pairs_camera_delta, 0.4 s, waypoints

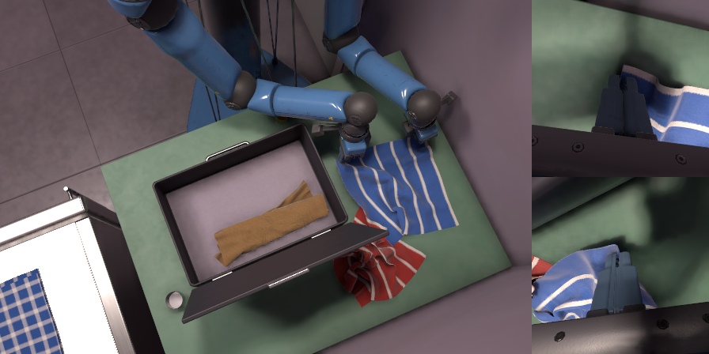R 210 -53 1325, -2 45 89, -17 -88 44, 1. L 424 -122 1379, 23 20 95, 39 88 -28, 5. Base. Camera 1339, 0 -22 -97

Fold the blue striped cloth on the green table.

R: position x=-4 y=+6 z=+9 rotation rx=+0.5 ry=-1.5 rz=-4.1 grip=-1 | L: position x=+2 y=-8 z=-19 rotation rx=-3.7 ry=+2.4 rz=-0.5 grip=-5 | base forward=+0 left=+0 turn_left=+0.0
